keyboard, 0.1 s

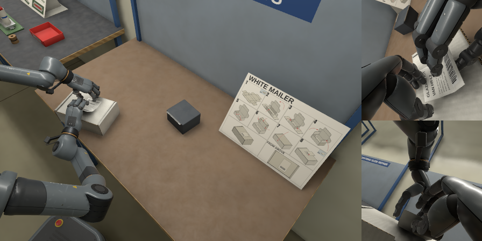R -452 827 745, 5 45 89, 16 -88 44, 23, tips 17 26 123, 25 65 125, 6 66 125, -14 65 121. L -443 849 824, -10 96 25, -99 -11 3, 42, tips 16 -17 123, 26 -75 125, 6 -76 124, -15 -76 121. Base. Camera 1811, 0 78 63, 100 0 0

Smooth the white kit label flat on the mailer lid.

L> z6
